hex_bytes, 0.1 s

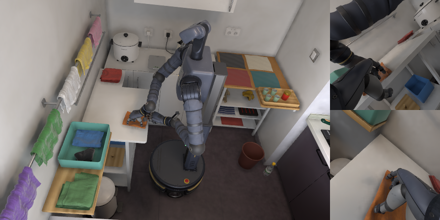R -96 1354 1111, -1 100 -1, -99 -1 11, 60, tips 15 -4 124, 15 98 125, 6 43 74, -10 40 66, -22 39 59. L 23 1363 1175, -52 82 26, 73 58 -37, 31, tips 15 -15 124, 15 -78 125, 7 -44 74, -10 -40 66, -21 -39 60. Base. Camera 1370, 7 73 68, 100 -9 0

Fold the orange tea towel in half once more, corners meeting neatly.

800800800800800800672800800800800800800800800800800800800800800800800800800800800800AD8800800800800800800800800800800800800800800800800800800
